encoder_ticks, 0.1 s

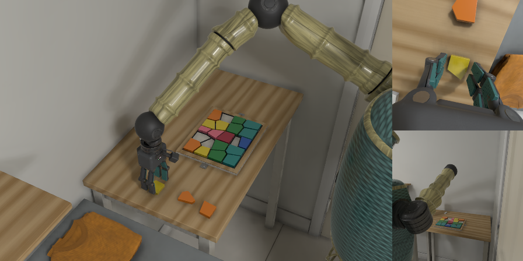R joints 116 -1 49 89 -56 -54 -110, 719 178 36, 0 0 -100, 1 100 0, 57. Torso joints 636. Base. Camera 28 978 1173, 41 -63 -66, -84 -55 -1
3368,2039,2610,3062,1407,1429,792,57,636,0,0,2048

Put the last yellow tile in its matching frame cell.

3362,2035,2605,3059,1403,1437,794,57,636,0,0,2048
